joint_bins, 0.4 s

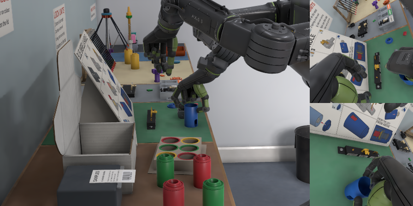R joints 86 -3 -96 96 -123 109 -50, 423 68 40, 1 1 -100, 83 -56 0, 26, tips 17 18 107, 17 74 108, 6 45 63, -10 42 56, -22 42 51. L joints 89 45 -72 98 99 -70 -12, 496 118 183, 1 -1 -100, -43 90 -1, 27, tips 15 -26 124, 23 -68 125, 7 -68 125, -10 -40 66, -22 -39 60. Torso joints 274. Base. Camera 504 1505 486, 2 -96 -28, -100 -1 -2

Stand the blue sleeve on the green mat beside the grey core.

128 128 128 128 128 128 128 86 128 126 129 127 131 130 128 127 134 128 127 134 128 126 134 128 128 128 128 128 128 128 74 128 128 128 128 128 128 128 128 128 128 128 128 128 128 128 128 128 128 128
